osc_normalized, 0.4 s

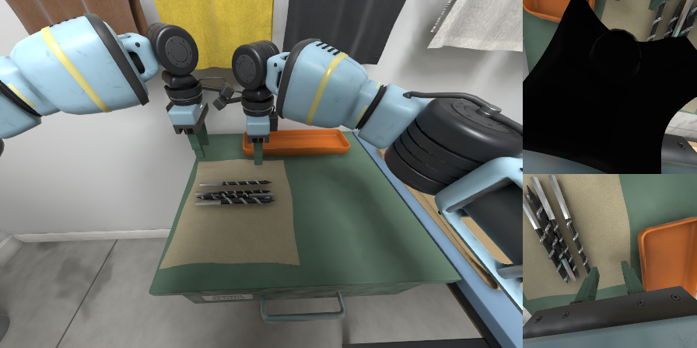R 609 8 861, -1 0 -100, 100 3 -1, 40. L 610 152 885, 1 -1 -100, -100 -1 -1, 44. Base. Head 0 45. Camera 242 0 1154, 71 0 -71, 0 -100 0

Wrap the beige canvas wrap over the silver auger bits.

[0.054, -0.049, -0.027, 0.000, 0.000, 0.000, 0.27, 0.072, -0.087, -0.121, 0.001, 0.005, -0.002, 0.26, 0.000, 0.000, 0.000, 0.000, 0.000]
